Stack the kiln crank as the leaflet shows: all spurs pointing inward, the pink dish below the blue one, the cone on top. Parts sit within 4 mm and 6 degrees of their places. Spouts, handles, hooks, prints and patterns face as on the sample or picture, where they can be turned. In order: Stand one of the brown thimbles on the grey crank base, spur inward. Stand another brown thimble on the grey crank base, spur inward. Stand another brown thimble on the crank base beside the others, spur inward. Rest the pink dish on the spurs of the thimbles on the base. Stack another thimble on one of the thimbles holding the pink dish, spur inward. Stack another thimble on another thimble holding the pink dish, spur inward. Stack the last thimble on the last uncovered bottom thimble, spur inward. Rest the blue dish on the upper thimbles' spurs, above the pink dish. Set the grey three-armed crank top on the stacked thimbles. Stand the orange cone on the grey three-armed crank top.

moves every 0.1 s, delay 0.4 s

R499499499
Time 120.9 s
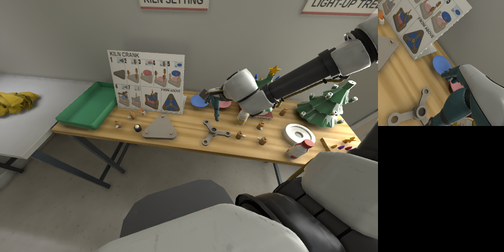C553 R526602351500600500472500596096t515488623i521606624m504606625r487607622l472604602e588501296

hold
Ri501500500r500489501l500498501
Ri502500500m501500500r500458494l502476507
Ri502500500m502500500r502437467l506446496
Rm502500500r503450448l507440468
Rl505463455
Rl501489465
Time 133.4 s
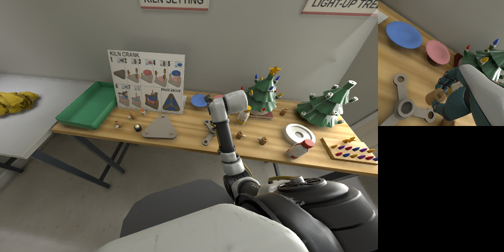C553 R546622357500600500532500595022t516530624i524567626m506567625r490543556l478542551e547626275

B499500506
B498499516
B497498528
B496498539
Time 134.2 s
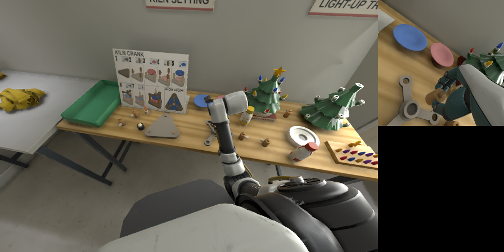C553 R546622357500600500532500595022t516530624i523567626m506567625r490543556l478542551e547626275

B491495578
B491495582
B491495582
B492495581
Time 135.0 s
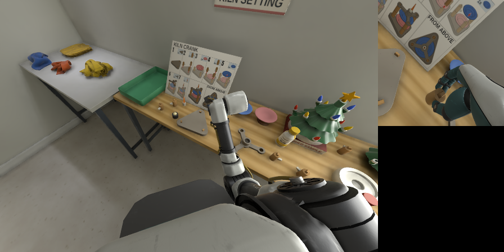C553 R546622357500600500532500595022t516530624i523567626m506567625r490543556l478542551e547626275

B495497551
B495498541
B497498530
B498499518
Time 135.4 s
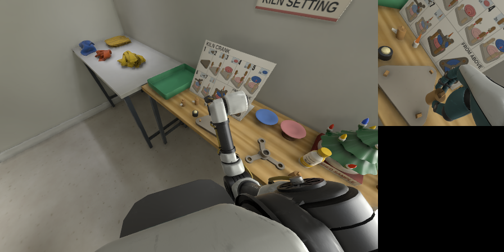C553 R546622357500600500532500595022t516530624i523567626m506567625r490543556l478542551e547626275

hold
Rm499493498
hold
hold
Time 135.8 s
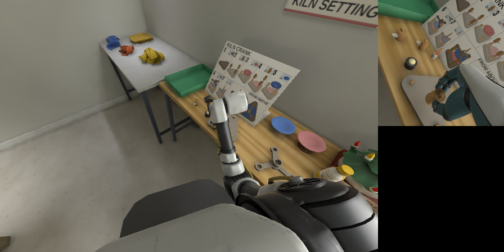C553 R546622357500600500532500595022t516530624i523567626m506567625r490543556l478542551e547626275

R498499501500497500500
R496499504500494500500
R494500507500489500500
R491501510501486500500
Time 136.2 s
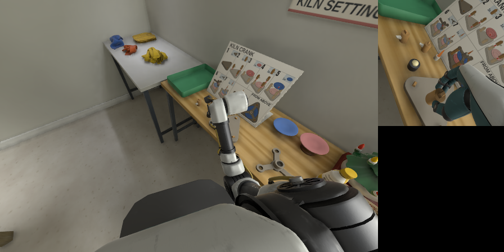C553 R546622357500600500532500595022t516530624i523567626m506567625r490543556l478542551e547626275

R490501512501483500500
R489501512501482500500
R490501512501481500500
R490502512501482501500
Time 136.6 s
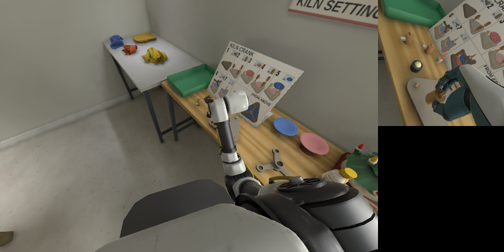C553 R545623358500600500524500597022t516530624i523567626m505567625r490543556l478542551e549626275

R491503512501483501500
R491506510501483501500
R494513506501487500500t501515495m501494498
R497519501500493500500
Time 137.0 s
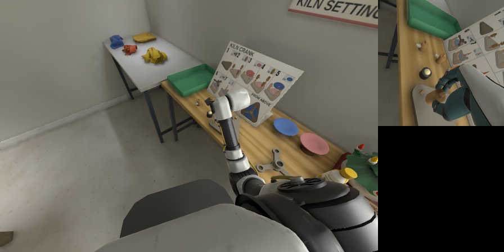C553 R541624364500600501499499600022t516530624i523567626m505567625r490543556l478542551e553625278

R499519499500497500500
R499515498
R499511499
R499508499
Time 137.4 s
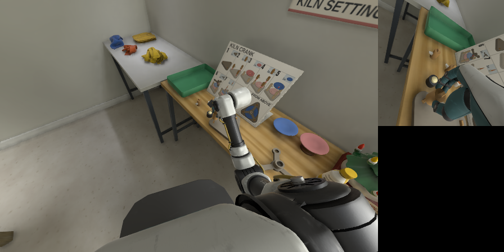C553 R538627368499600502477498597022t516530624i523567626m506567625r490543556l478542551e558623279

R499504499
hold
hold
hold
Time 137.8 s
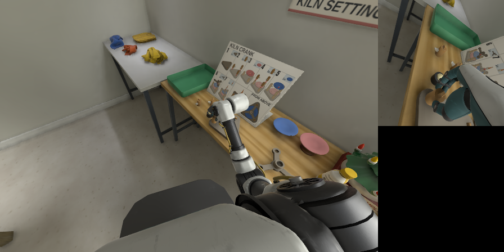C553 R538635368499600501474498597022t516530624i523567626m506568625r490543556l478542551e558624276

hold
Rt500508498i500495499m500497499
Rt500501500i500499500m500499500
Rt500498500i500502500m500502500
Rt500496500i499505500m500504500
Rt500494500i499505500m500506500r500499502l500499501
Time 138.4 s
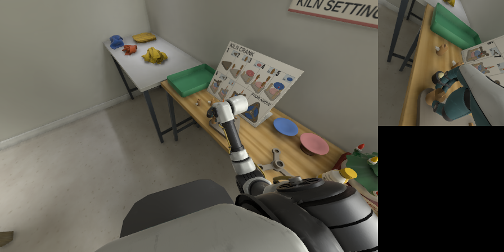C553 R538636368499600502474498597022t516530624i523567626m506568625r490543556l478542551e558625275

Rt500494500m500504500r500497503l500499503
Ri500501499m500501500r500498506l500499503
Rr500499504l501498506
R499494499t500493501i501505500m500505500l501500503
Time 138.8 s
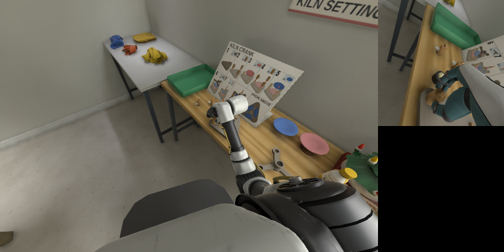C553 R538636368499600501474498597029t515527624i523571626m506571625r490543556l478542551e558625275

R499486499m500505500r500500502l500500503
R499476500t500495500r500500502l500500502
R499468500r500500502
R497465505500499500500r500500502
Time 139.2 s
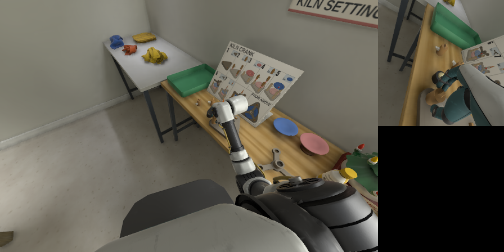C553 R538636368499600501474498597037t515522624i523573625m506573625r490540562l478539556e558625275

R492467515r500500502l501500501
R486478528499498500500r500500502
R480494539499497499500
R477505546500497499500
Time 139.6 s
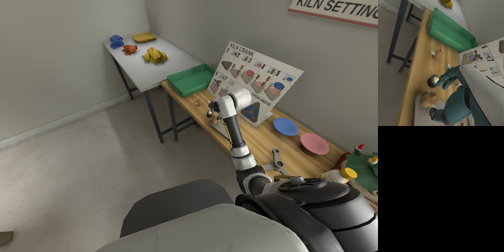C553 R538626368499600502474498597047t515516624i524578626m506578625r490540564l478539559e559623279

R477509547
R477509548501498500500
R478509547500497499500
R479509545500497499500
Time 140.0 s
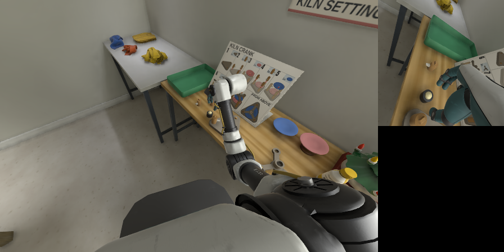C553 R532620381499600500471500596047t515516624i524578626m506578625r490540566l479539559e550617292

R480511541501498500500
R484514531501498500500
R491516517
R497513505
